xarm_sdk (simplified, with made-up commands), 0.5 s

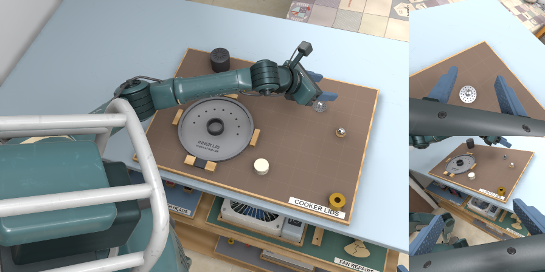R 301 -320 253, 39 76 -52, 89 -45 1, 110. L 690 23 100, 71 -35 -61, -40 -91 6, 59. Base. Camera 56 -288 1013, 31 42 -85, 68 -72 -10
right.set_servo_cartesian([301.4, -320.5, 253.2, 179.3, -58.7, 63.7])
right.set_gripper_position(850)
left.set_servo_cartesian([690.3, 22.6, 100.5, 174.0, -51.9, -19.0])
left.set_gripper_position(459)
base.move(0.0, 0.0, 0.0)

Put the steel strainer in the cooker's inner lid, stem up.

right.set_servo_cartesian([301.4, -320.4, 253.2, 179.3, -58.7, 63.7])
left.set_servo_cartesian([693.5, 23.6, 61.5, 179.4, -55.1, -21.5])
base.move(-0.1, 0.0, 0.0)
